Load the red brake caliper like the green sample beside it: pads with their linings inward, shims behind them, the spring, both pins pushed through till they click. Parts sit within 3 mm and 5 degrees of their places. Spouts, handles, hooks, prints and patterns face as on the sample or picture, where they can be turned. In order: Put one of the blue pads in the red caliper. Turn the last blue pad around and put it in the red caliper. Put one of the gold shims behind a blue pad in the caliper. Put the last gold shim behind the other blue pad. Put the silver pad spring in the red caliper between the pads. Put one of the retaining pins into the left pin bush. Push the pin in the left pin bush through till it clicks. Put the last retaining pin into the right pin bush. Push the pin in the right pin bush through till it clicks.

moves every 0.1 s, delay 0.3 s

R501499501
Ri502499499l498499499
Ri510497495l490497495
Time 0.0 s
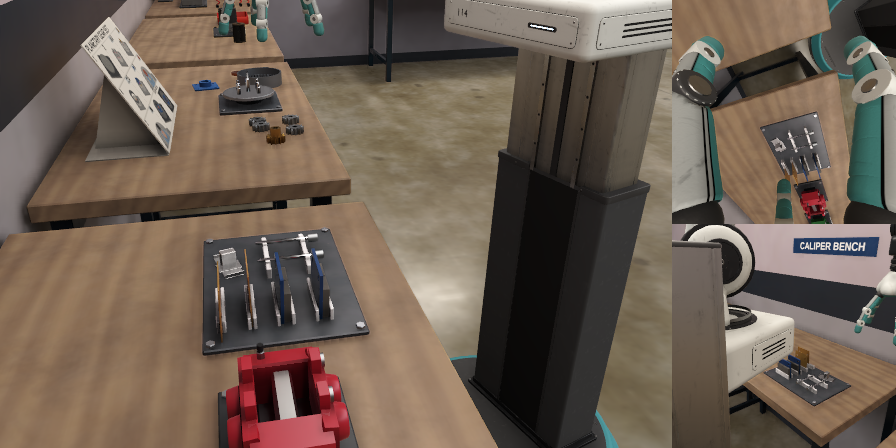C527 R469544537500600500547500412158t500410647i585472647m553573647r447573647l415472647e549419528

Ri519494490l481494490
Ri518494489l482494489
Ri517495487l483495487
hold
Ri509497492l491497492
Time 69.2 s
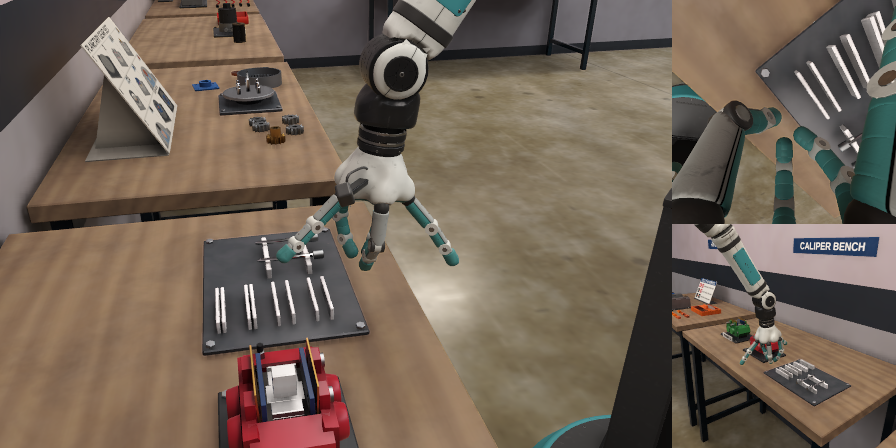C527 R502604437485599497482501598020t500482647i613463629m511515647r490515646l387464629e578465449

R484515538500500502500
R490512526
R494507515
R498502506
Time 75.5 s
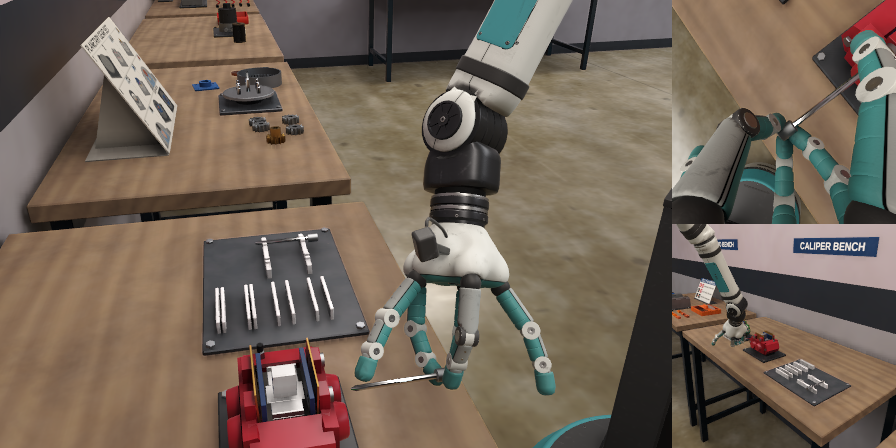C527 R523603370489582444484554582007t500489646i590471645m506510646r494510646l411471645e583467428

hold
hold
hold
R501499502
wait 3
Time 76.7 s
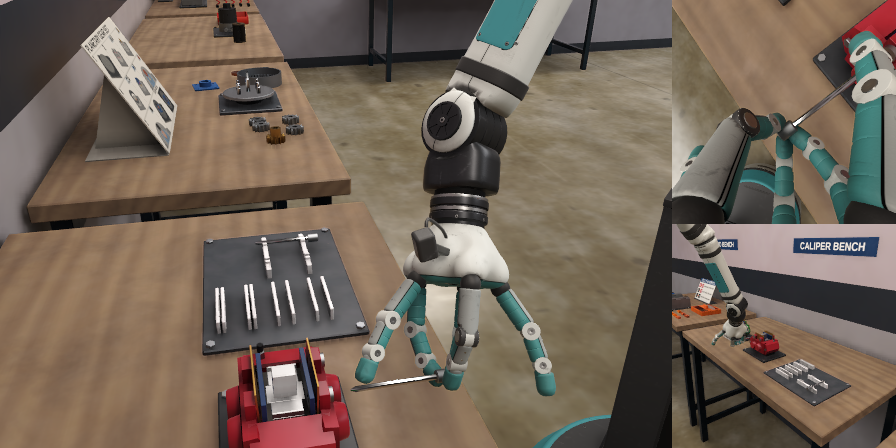C527 R523603370489582444484554582007t500489646i589471645m506510646r493510646l411471645e583468428

R494499499
R494499499
R495499500
R497498500
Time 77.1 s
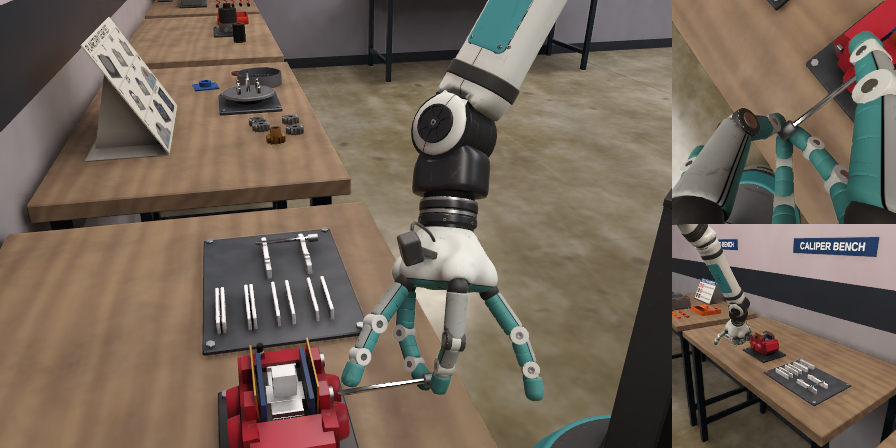C527 R520603369489582444485554583007t500489646i589471645m506510646r493510646l411471645e583469428

hold
hold
R498499500502500500500
R495499499506500501500m489477483r511479484
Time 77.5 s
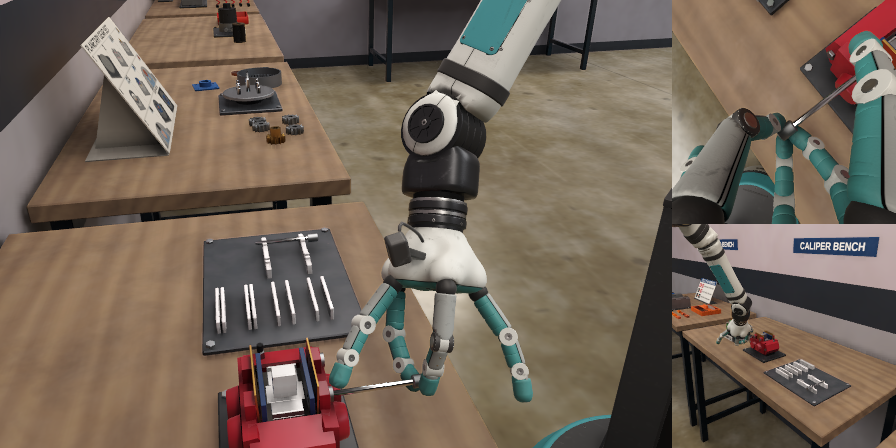C527 R517603368489582444486554583007t500489646i589471645m506510646r493510646l411471645e582471428

R490498497511500502500
R487498495514500503500
R485498495515500504500
R485498495516500504500
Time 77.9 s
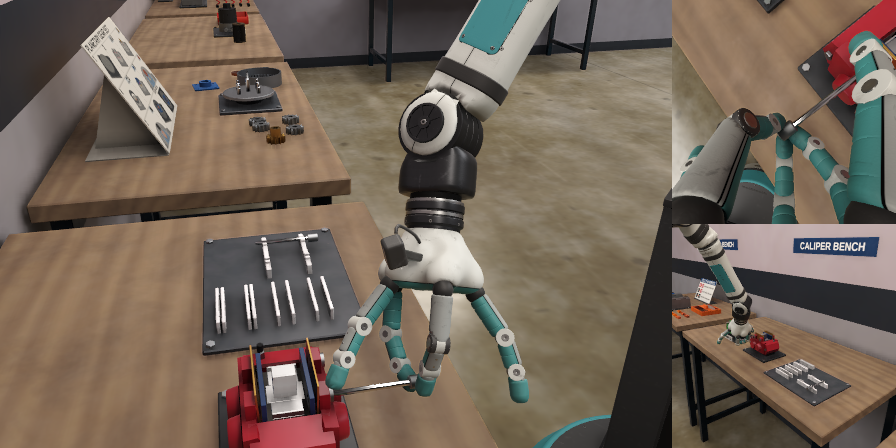C527 R515603368488585449485549586007t500489646i589471645m507510646r493510646l411471645e583471426

R484498496516500503500
R483497495516500503500
R483498495516500504500
R479497495515500505500m492478485
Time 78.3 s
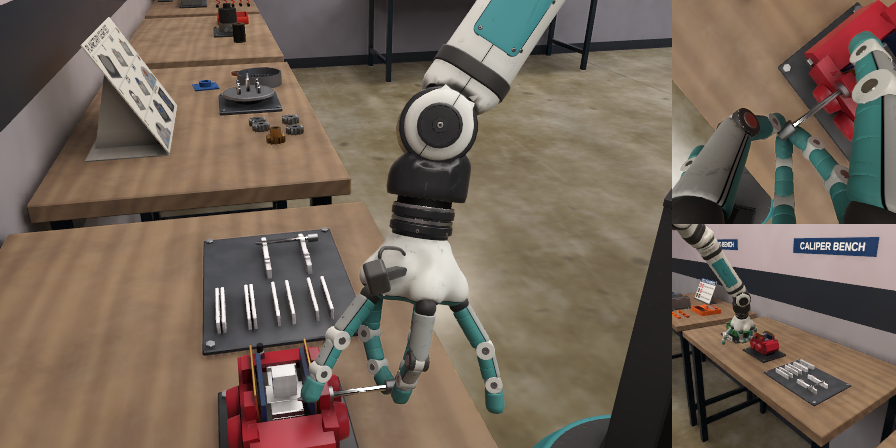C527 R509603366485594469483528594007t500489646i589471645m506510646r493509646l411471645e584475420

R480494495512501504500t500523482r515485485
R483490498508501503500t500519485m490487488r517487486
R487489499
R487489499
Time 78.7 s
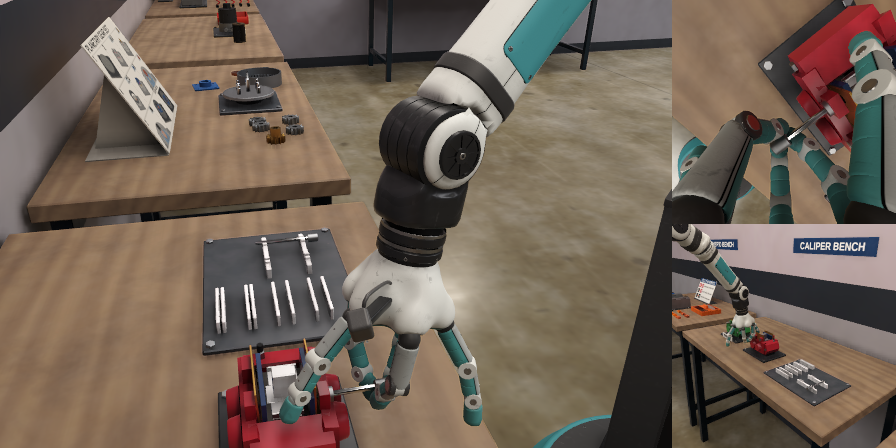C527 R503605365481598491482505598000t500499641i589471645m502503642r490502644l411471645e585485414

R486489499
R487490499
R488490499
R489490499
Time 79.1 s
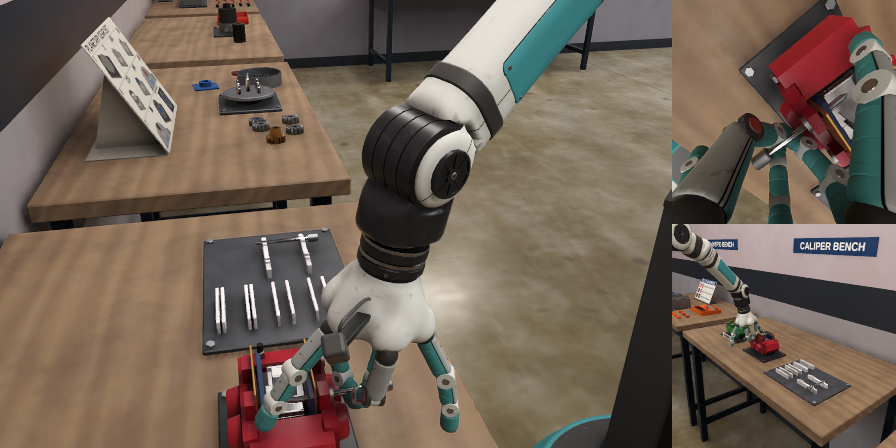C527 R499605364480598497483500598000t500498641i589471645m500503642r490502644l411471645e585488413

hold
R492489500
hold
hold
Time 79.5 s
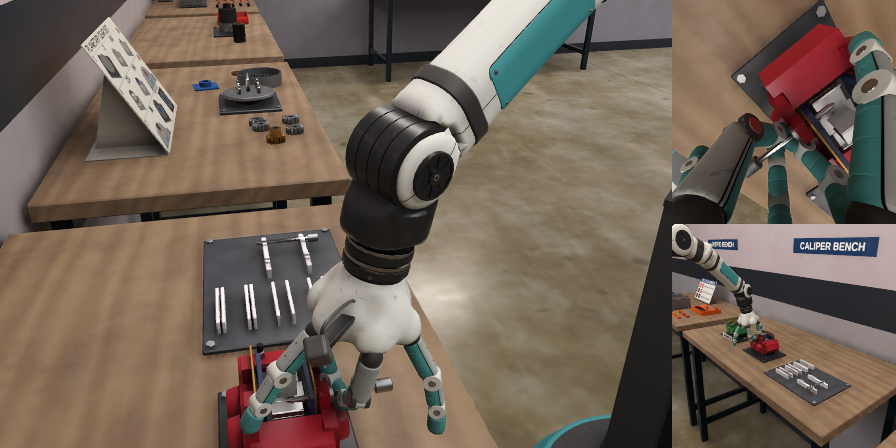C527 R496605364480598497483500598000t500498641i589471645m498504641r488501643l411471645e584493413

R496491500t500513490m496490492r512490490
R500493501t500505497m499496498r505498497
R502494501t500499500m501500500r500501500
R504495501m501501500
R505495501t500500499r501501500
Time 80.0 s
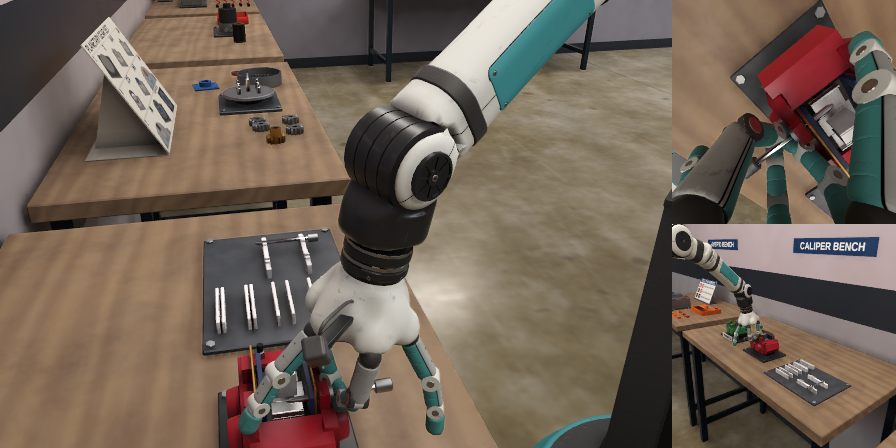C527 R496605364479598497483500598000t500498641i589471645m497504641r487499643l411471645e584492413

R505496501t500500499m500500499r501501500
R505496501t500497500i503499499m502502500r500504500l497499499
R505496501t500490501i510497495m507506501r498510501l490497495
R505497501t500485502i515495490m512509502r496513501l487496493
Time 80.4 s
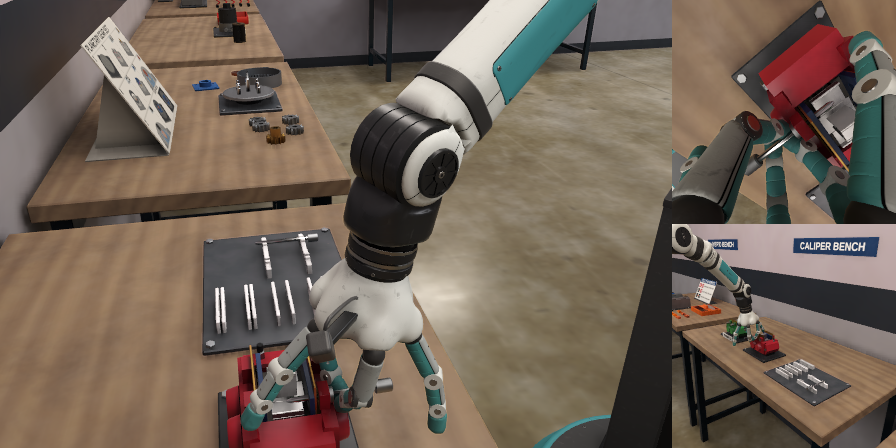C527 R497605364479598496483500598001t500495643i589471645m500507643r486501644l411471645e584489413

R505498501t500488503i514495490m513510503r497514502l487496492
R504498501i509497493m508506503r502508502l488496492
R503498501i509497493m502502501r504503501l490497492
Ri507498494m499499501l493498494
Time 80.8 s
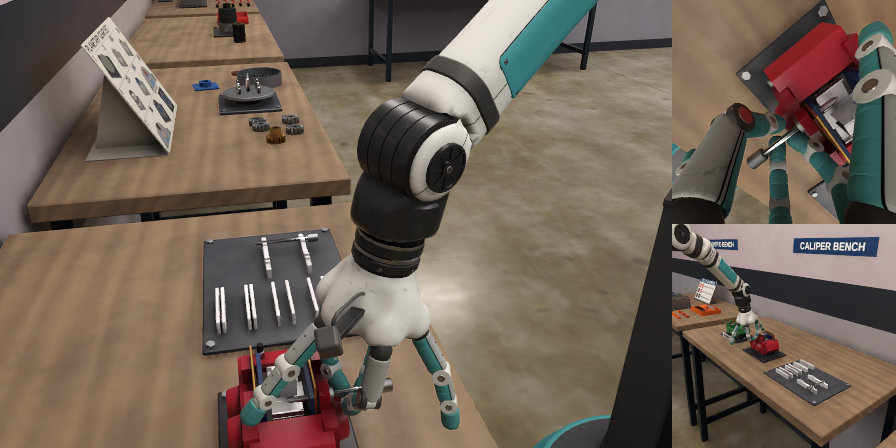C527 R499604364479598496483500598015t500485644i598468641m506512644r485510645l403468641e585488413

Rl497499497
Rl498499498
Rl497499498
Rl496499496
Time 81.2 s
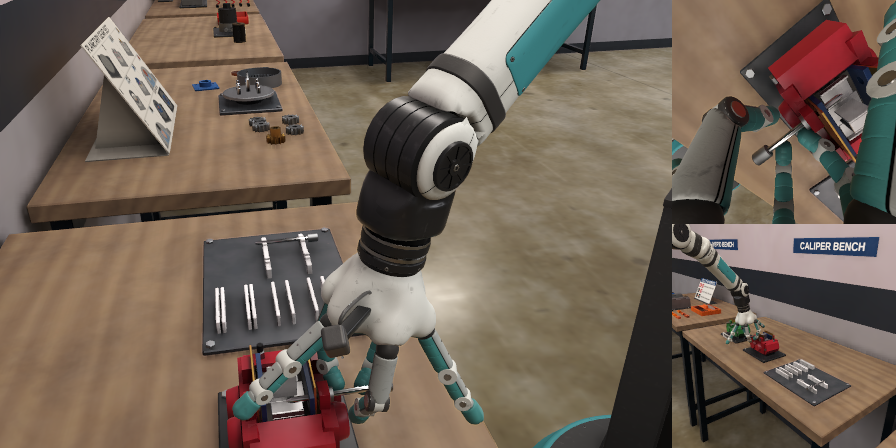C527 R500603364479598496482500598027t500479646i610464631m513518646r487518646l391465633e585486413

Rl497499497
R502499502
R504498504500500499500
R508496506500499499500
